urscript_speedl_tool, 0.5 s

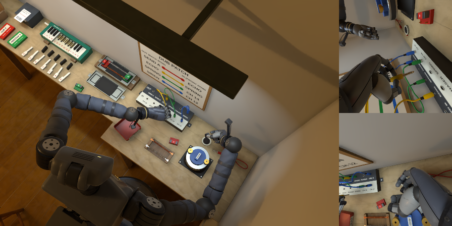R 225 1454 460, -77 60 24, 63 63 45, 13, tips 18 27 107, 18 66 108, 7 43 74, -10 40 66, -21 39 60. L 14 1496 615, 50 48 72, -83 1 56, 1, tips 18 -35 106, 19 -57 108, 7 -45 63, -10 -42 56, -22 -42 51. Base. Camera 1647, 2 93 37, 100 -2 0

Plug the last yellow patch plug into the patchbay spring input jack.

speedl(in_tool([0.000, 0.000, 0.000, 0.00, 0.00, 0.00]), a=5) # right
rq_move(220) # right
set_thumb([0.000, 0.000, 0.000]) # right
set_index([0.000, 0.000, 0.000]) # right
set_middle([0.000, 0.000, 0.000]) # right
set_ring([0.000, 0.000, 0.000]) # right
set_little([0.000, 0.000, 0.000]) # right
speedl(in_tool([0.043, 0.007, 0.084, 0.00, -0.01, 0.02]), a=5) # left
rq_move(255) # left
set_thumb([0.000, 0.000, 0.000]) # left
set_index([0.000, 0.000, 0.000]) # left
set_middle([0.000, 0.000, 0.000]) # left
set_ring([0.000, 0.000, 0.000]) # left
set_little([0.000, 0.000, 0.000]) # left
set_base([0.000, 0.000, 0.000])
